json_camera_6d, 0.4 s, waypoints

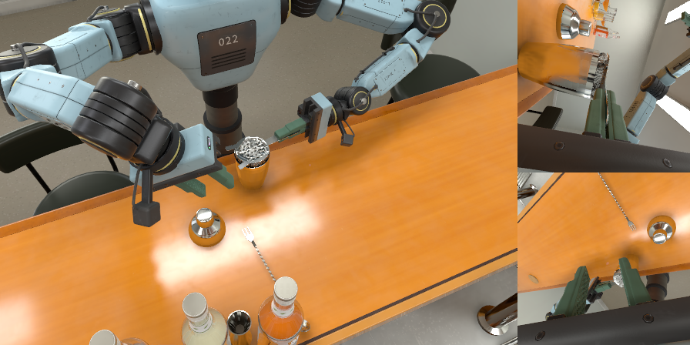R -69 18 618, 41 36 84, -90 28 32, 38. L 50 -85 935, -85 43 -31, 1 -57 -82, 1. Camera 1841, 1 -57 -82
{"right": {"position": [-0.069, 0.018, 0.618], "rotation": [0.120, 0.889, -0.443, -0.903, 0.283, 0.324], "gripper": 0.038}, "left": {"position": [0.050, -0.085, 0.935], "rotation": [0.530, 0.699, -0.480, 0.011, -0.572, -0.820], "gripper": 0.001}}

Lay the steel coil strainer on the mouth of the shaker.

{"right": {"position": [-0.068, 0.018, 0.618], "rotation": [0.120, 0.889, -0.443, -0.903, 0.283, 0.324], "gripper": 0.038}, "left": {"position": [0.050, -0.084, 0.936], "rotation": [0.530, 0.699, -0.480, 0.012, -0.572, -0.820], "gripper": 0.040}}
